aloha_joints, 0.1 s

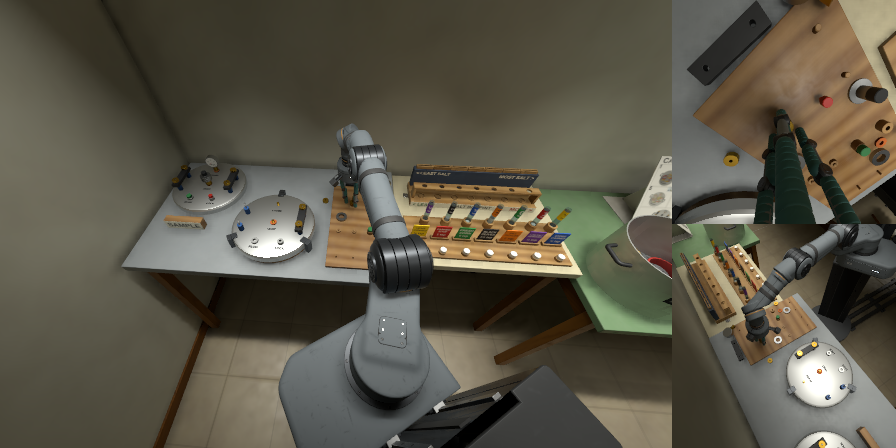R joints 40 -21 79 37 -27 78 -7, 652 -289 37, -5 -7 -100, -53 -84 8, 36. Torso joints 824. Base. Head -28 51. Camera 7 133 832, 55 -29 -78, -47 -88 0
[0.694, -0.358, 1.381, 0.639, -0.468, 1.354, -0.116, 0.28, 0.824, 0.000, 0.000, 0.000, -0.490, 0.893]

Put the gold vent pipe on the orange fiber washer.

[0.722, -0.392, 1.404, 0.614, -0.468, 1.352, -0.109, 0.28, 0.826, 0.000, 0.000, 0.000, -0.489, 0.892]
